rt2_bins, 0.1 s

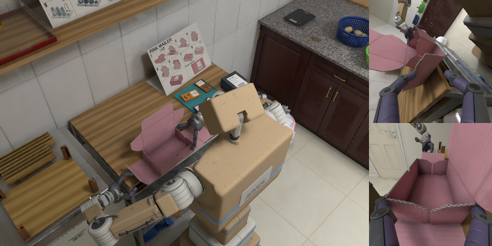R 398 -75 59, -2 93 -38, 100 2 0, 126, tips 0 -84 140, 0 86 140. L 369 266 51, 14 -92 -36, -56 23 -80, 59, tips 0 37 146, 0 -38 147. Base. Camera -455 704 1484, 48 -46 -75, -69 -73 0

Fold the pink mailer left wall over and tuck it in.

0 128 128 128 128 128 128 1 128 128 128 128 128 128 128 128 128 128 128 128 137 128 128 128 128 128 128 128 128 128
